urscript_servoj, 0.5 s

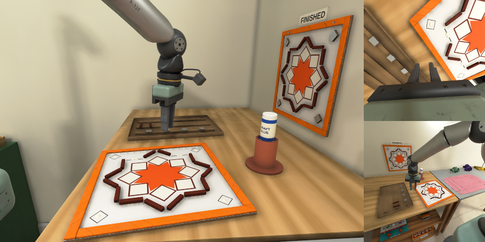R joints -37 36 -1 90 6 57 57, 477 345 839, -8 4 -100, -40 -92 0, 24. Torso joints 403. Base. Camera 492 -230 1024, 5 96 -29, 100 -5 -1
servoj([-0.6503, 0.6204, -0.0166, 1.5726, 0.1021, 0.9940, 0.9919])
rq_move(199)
set_torso([0.403])
set_base([0.000, 0.000, 0.0000])

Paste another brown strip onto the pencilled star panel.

servoj([-0.7742, 0.6378, -0.0776, 1.5450, 0.1893, 0.9731, 1.3920])
